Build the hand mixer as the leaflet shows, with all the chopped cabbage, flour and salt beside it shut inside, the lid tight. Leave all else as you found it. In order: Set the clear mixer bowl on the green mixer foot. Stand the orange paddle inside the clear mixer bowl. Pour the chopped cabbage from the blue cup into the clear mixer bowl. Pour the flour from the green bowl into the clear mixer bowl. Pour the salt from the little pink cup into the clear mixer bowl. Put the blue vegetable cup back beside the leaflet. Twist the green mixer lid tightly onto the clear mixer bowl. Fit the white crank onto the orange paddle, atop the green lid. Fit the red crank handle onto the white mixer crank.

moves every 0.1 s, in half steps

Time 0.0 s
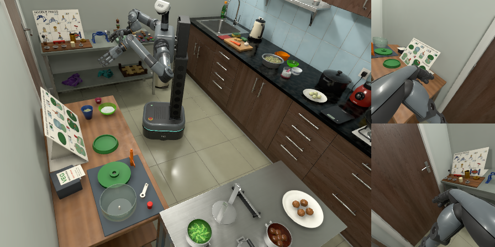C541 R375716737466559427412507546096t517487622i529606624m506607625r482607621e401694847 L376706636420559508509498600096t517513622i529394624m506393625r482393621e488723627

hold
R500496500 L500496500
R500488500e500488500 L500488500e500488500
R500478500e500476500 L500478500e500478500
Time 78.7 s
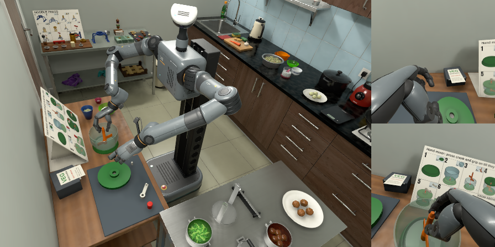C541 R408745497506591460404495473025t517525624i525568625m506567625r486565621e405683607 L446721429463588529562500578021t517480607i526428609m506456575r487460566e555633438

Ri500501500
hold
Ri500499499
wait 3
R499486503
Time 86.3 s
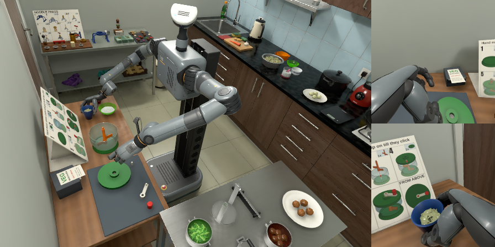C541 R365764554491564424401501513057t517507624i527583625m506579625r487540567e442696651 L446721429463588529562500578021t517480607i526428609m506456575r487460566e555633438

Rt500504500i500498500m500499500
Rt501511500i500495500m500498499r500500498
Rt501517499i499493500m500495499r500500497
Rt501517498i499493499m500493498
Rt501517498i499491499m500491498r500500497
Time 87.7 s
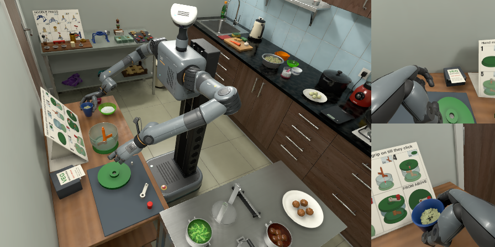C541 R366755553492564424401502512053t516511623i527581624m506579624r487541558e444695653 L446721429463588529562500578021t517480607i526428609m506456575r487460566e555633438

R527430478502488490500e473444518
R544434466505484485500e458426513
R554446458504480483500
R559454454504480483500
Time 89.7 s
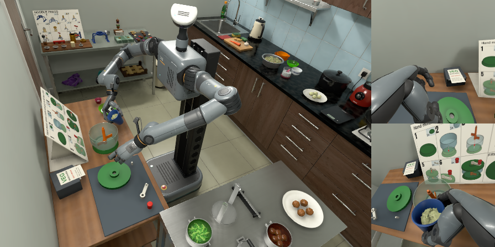C541 R423735513563560450422550462053t516511623i527581624m506579624r486542556e420689636 L446721429463588529562500578021t517480607i526428609m506456575r487460566e555633438

hold
hold
hold
hold
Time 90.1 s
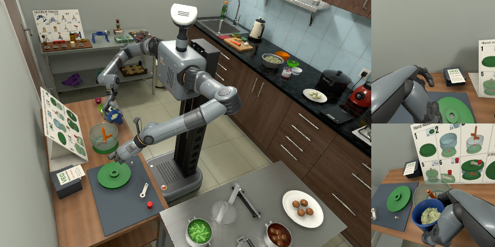C541 R422735513563560450422550462053t516511623i527581624m506579624r486542556e420689636 L446721429463588529562500578021t517480607i526428609m506456575r487460566e555633438

hold
hold
hold
hold
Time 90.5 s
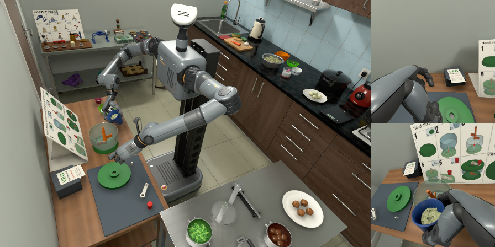C541 R422735513563560450422550462053t516511623i527581624m506579624r486542556e420689636 L446721429463588529562500578021t517480607i526428609m506456575r487460566e555633438

hold
hold
hold
hold
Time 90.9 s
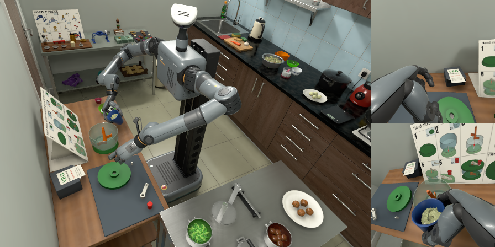C541 R422735513563560450422550462053t516511623i527581624m506579624r486542556e420689636 L446721429463588529562500578021t517480607i526428609m506456575r487460566e555633438

hold
hold
hold
hold
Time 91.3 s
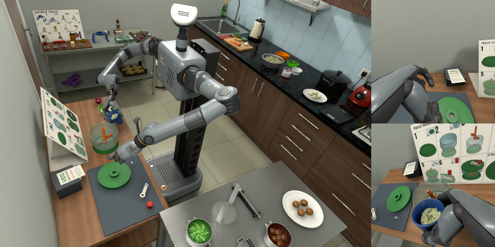C541 R422735513563560450422550462053t516511623i527581624m506579624r486542556e420689636 L446721429463588529562500578021t517480607i526428609m506456575r487460566e555633438

hold
hold
hold
hold
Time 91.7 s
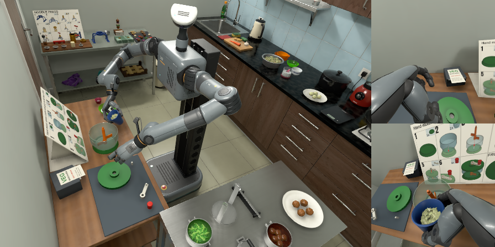C541 R422735513563560450422550462053t516511623i527581624m506579624r486542556e420689636 L446721429463588529562500578021t517480607i526428609m506456575r487460566e555633438

hold
hold
hold
hold
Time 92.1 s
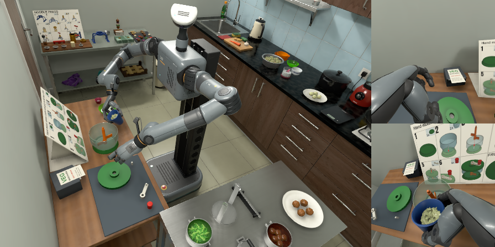C541 R422735513563560450422550462053t516511623i527581624m506579624r486542556e420689636 L446721429463588529562500578021t517480607i526428609m506456575r487460566e555633438

hold
hold
Rt503516498r500501500
hold
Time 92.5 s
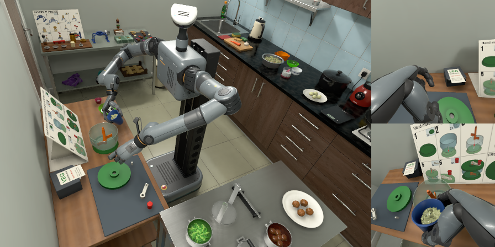C541 R422735513563560450422550462053t517511623i527581624m506579624r486543556e420689636 L446721429463588529562500578021t517480607i526428609m506456575r487460566e555633438

hold
hold
hold
hold
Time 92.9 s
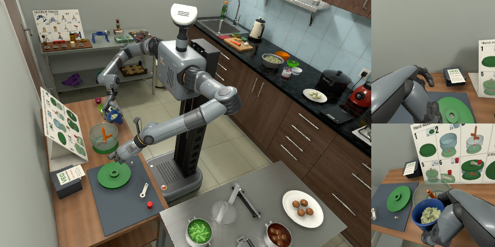C541 R422735513563560450422550462053t518511623i527581624m506579624r486543556e420689636 L446721429463588529562500578021t517480607i526428609m506456575r487460566e555633438

Rt500516499
hold
hold
hold
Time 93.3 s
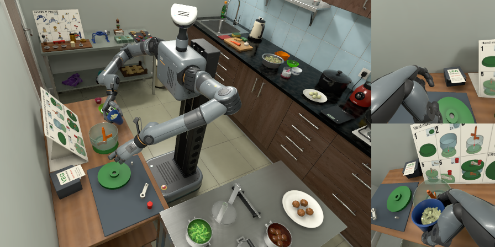C541 R422735513563560450422550462053t517510623i527581624m506579624r486543556e420689636 L446721429463588529562500578021t517480607i526428609m506456575r487460566e555633438

hold
hold
hold
hold
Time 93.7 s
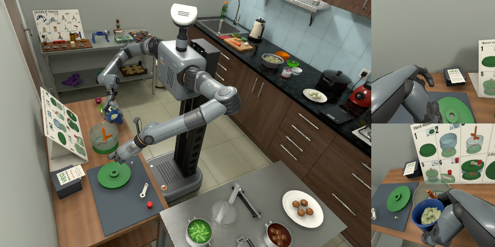C541 R422735513563560450422550462053t516510623i527581624m506579624r486543556e420689636 L446721429463588529562500578021t517480607i526428609m506456575r487460566e555633438

hold
hold
hold
hold
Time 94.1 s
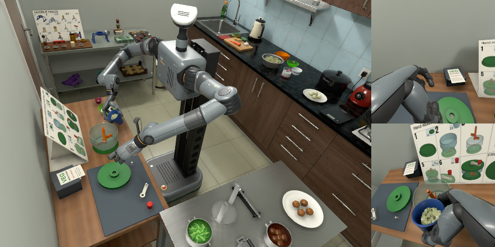C541 R422735513563560450422550462053t516510623i527581624m506579624r486543556e420689636 L446721429463588529562500578021t517480607i526428609m506456575r487460566e555633438

hold
hold
hold
hold
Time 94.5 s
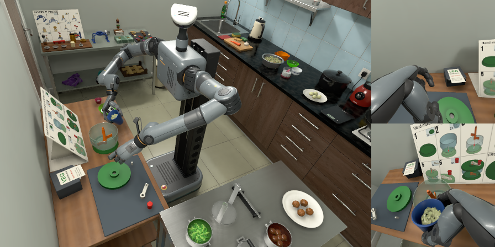C541 R422735513563560450422550462053t516510623i527581624m506579624r486543556e420689636 L446721429463588529562500578021t517480607i526428609m506456575r487460566e555633438

hold
hold
hold
hold
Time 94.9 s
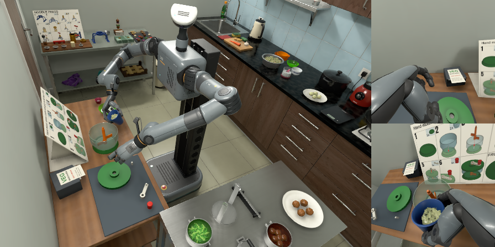C541 R422735513563560450422550462053t516510623i527581624m506579624r486543556e420689636 L446721429463588529562500578021t517480607i526428609m506456575r487460566e555633438

hold
hold
hold
hold
